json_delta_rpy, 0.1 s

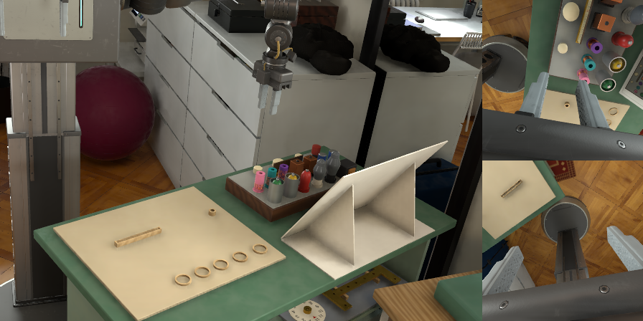R 383 -53 509, 0 0 -100, 0 -100 0, 110. L 247 571 257, 0 0 -100, 94 34 0, 37. Base. Camera 1734 -133 925, -82 36 -46, 34 93 12

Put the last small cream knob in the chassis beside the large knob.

{"done": true}
